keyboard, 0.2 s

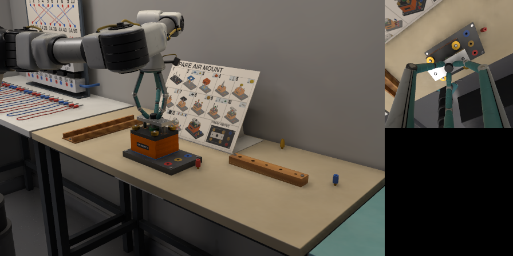R -128 384 1332, 1 100 -1, -23 -1 -97, 26, tips 0 -19 199, 16 10 200, -18 10 199. Base. Camera 532, 0 31 95, 100 1 0

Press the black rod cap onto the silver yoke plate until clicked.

> z7 thumb 0 -2 0
